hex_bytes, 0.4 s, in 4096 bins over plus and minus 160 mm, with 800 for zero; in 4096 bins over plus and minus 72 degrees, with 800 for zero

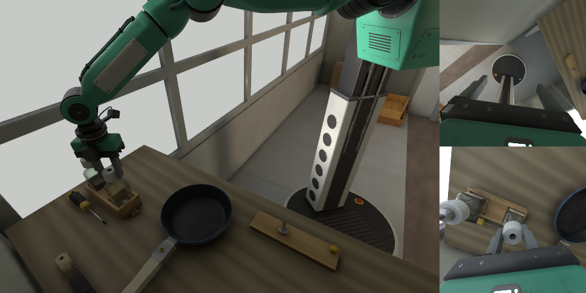R -333 399 467, -1 100 0, 100 1 -4, 41. L 651 82 427, 0 100 0, -98 0 -19, 110. Base. Camera 542, -3 57 82, 100 6 0

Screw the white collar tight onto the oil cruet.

7F180180F7F47FEC87B7E800800800800800800000800800800
